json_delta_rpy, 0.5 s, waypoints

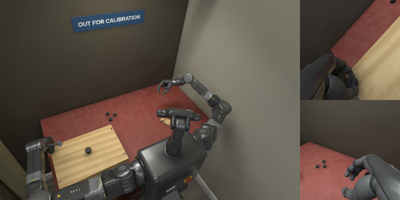R 522 -293 1092, -10 64 -76, 96 25 9, 22, tips 15 28 125, 24 66 125, 6 66 126, -10 41 66, -21 39 60. L 467 497 961, 0 0 -100, -97 25 0, 8, tips 18 -30 123, 21 -64 125, 7 -44 64, -9 -41 57, -21 -40 52. Base. Camera -318 369 2026, 59 -41 -69, -49 -87 9

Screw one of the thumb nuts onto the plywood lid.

{"right": {"position": {"x": 0.6, "y": 0.1, "z": -0.3}, "rotation": {"roll": 0.1, "pitch": 0.1, "yaw": 0.0}, "thumb": {"thumb_x": -0.1, "thumb_y": -0.3, "thumb_z": -0.8}, "index": {"index_x": 0.0, "index_y": -0.1, "index_z": 0.0}, "middle": {"middle_x": 0.1, "middle_y": 0.1, "middle_z": -0.6}, "ring": {"ring_x": -0.1, "ring_y": -0.2, "ring_z": -0.7}, "little": {"little_x": 0.5, "little_y": 0.2, "little_z": -0.9}}, "left": {"position": {"x": 1.0, "y": -0.4, "z": 0.6}, "rotation": {"roll": 0.1, "pitch": -0.2, "yaw": -8.4}, "grip": 0.00, "thumb": {"thumb_x": 1.4, "thumb_y": -32.1, "thumb_z": -14.3}, "index": {"index_x": -0.7, "index_y": 29.8, "index_z": -14.3}, "middle": {"middle_x": 0.0, "middle_y": -0.9, "middle_z": -1.1}, "ring": {"ring_x": -0.6, "ring_y": -1.6, "ring_z": -1.6}, "little": {"little_x": 0.0, "little_y": -1.0, "little_z": -0.9}}, "base": {"forward": 0.4, "left": 0.1, "turn_left": 0.0}}
